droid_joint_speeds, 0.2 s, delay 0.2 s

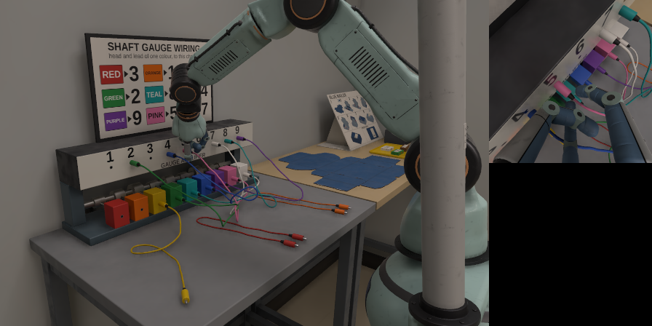R joints -13 29 87 -48 45 -144, 628 17 1029, 43 -41 -81, -90 -23 -36, 27, tips 0 28 102, 16 9 147, -15 9 146. Torso joints 272. Base. Camera -174 737 1295, 62 -74 -27, -77 -64 1

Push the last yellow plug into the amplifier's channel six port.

[-0.11, -0.25, 0.32, -0.01, 0.14, 0.37, 0.81, 0.000, 0.000, 0.000, 0.000, 0.000, 0.000, 0.000, 0.000, 0.000, 0.000, 0.000, 0.000, 0.00]
